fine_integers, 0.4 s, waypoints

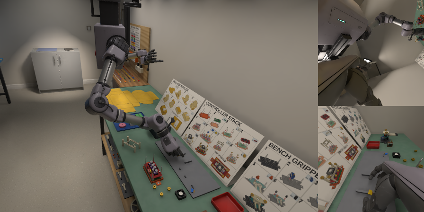R 353 -539 45, 56 19 -81, 8 -98 -17, 31, tips 14 17 120, 24 82 124, 5 43 74, -11 40 66, -27 38 59. L 358 107 417, 74 -64 18, 66 65 -39, 96, tips 15 12 123, 26 -105 124, 5 -106 125, -16 -106 122, -40 -102 103. Base. Camera 7 -1305 727, 24 87 -44, 97 -23 7
35314,-53927,4486,-28174,-425,-8705,3084,1446,1660,12009,2366,8152,12417,500,4337,7379,-1132,4012,6564,-2708,3778,5943,35837,10717,41725,2208,14344,-9273,9600,1505,1203,12307,2592,-10548,12442,500,-10625,12529,-1612,-10634,12168,-3973,-10206,10316,0,0,0

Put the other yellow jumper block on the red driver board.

35321,-53909,4579,-28174,-425,-8705,6826,1546,-1140,12309,2566,10452,12417,500,4338,7390,-1155,4042,6406,-2714,3786,5907,35869,10709,41700,2208,14344,-9273,9600,1500,1195,12309,2592,-10541,12444,500,-10617,12530,-1612,-10633,12168,-3972,-10201,10319,9,-15,6
